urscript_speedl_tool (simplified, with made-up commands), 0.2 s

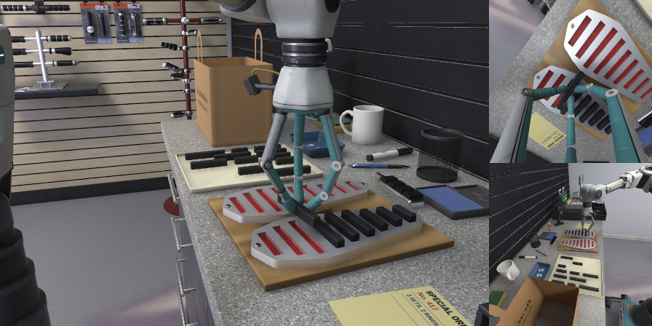R 78 258 555, 0 100 0, 89 0 45, 14, tips 0 -12 200, 11 8 199, -11 8 199. Base. Camera 323, 0 33 94, 100 1 0

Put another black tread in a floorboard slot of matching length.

speedl(in_tool([-0.050, -0.008, 0.034, 0.01, 0.00, 0.23]), a=5)
rq_move(254)
set_thumb([0.000, 0.000, 0.000])
set_index([0.000, 0.000, 0.000])
set_middle([0.000, 0.000, 0.000])
set_base([0.000, 0.000, 0.00])
